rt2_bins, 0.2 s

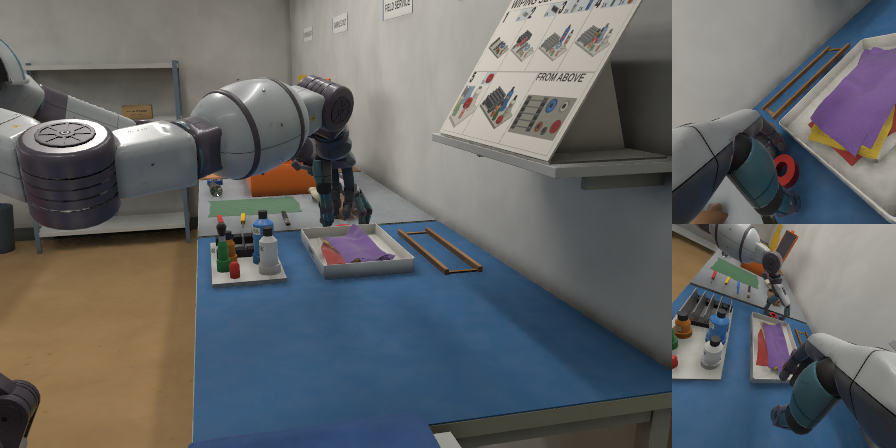R 854 -41 173, 0 1 -100, 39 92 0, 44, tips 21 26 153, 30 90 154, 5 90 154. L 915 435 21, 0 0 -100, -98 20 0, 72, tips 21 -12 153, 30 -104 154, 5 -105 154. Base. Camera 765 -1241 455, 7 97 -25, 100 -8 -2

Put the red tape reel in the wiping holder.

0 128 128 128 128 128 128 161 128 128 128 128 128 128 128 128 128 128 128 126 128 128 128 109 128 125 128 128 130 128 128 129 128 128 128 128
